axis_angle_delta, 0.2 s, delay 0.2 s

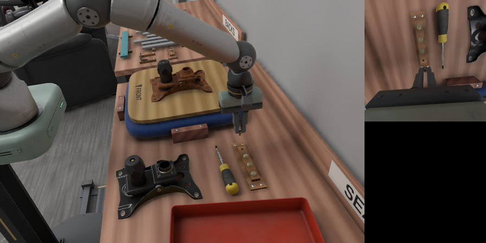R 689 -105 92, 0 0 -100, -100 2 0, 9. Base. Camera 493 -770 624, 4 81 -58, 99 -13 -11

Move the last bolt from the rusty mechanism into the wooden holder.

position: 0.5 -0.4 -4.1; rotation: -0.26 -0.32 -0.91 0.9; gripper: 0.0
base: 0.0 0.0 0.0
